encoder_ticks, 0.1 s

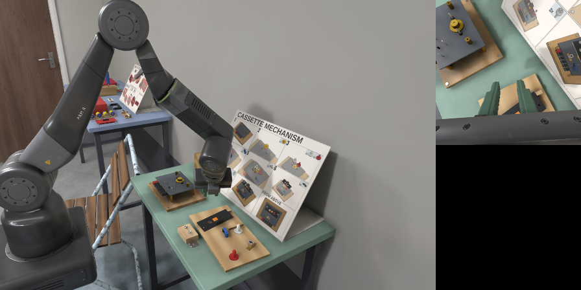R joints 12 43 90 44 50 71, 543 -30 85, 20 50 -85, 92 -38 0, 26. Torso joints 483. Camera 165 -759 607, 44 80 -40, 88 -47 2
2183,2541,3069,2545,2613,2852,26,483

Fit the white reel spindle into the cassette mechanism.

2251,2573,3017,2524,2648,2836,26,483
